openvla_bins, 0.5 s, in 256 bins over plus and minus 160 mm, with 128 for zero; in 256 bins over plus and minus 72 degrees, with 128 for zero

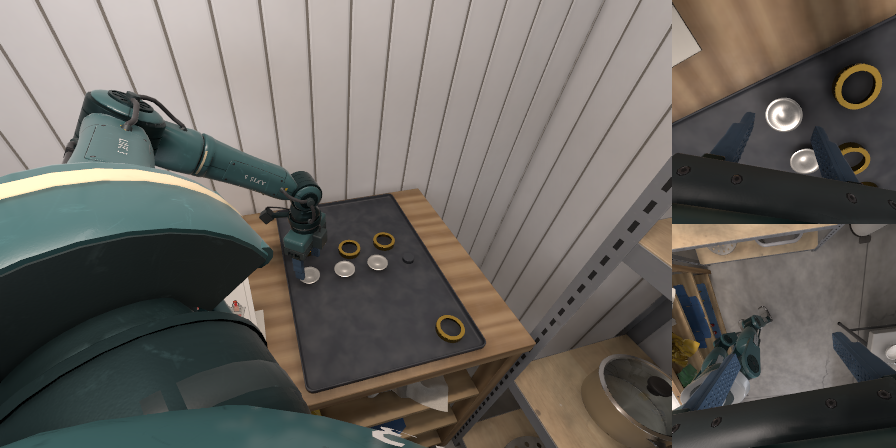R 339 386 -133, 0 74 67, 35 63 -70, 110. L -66 92 753, -1 74 67, 40 -61 69, 68. Base. Head 50 42. Camera 636, 0 -74 -67

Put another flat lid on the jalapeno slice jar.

128 128 128 128 128 128 255 129 134 134 128 128 128 157 128 128 128 128 128
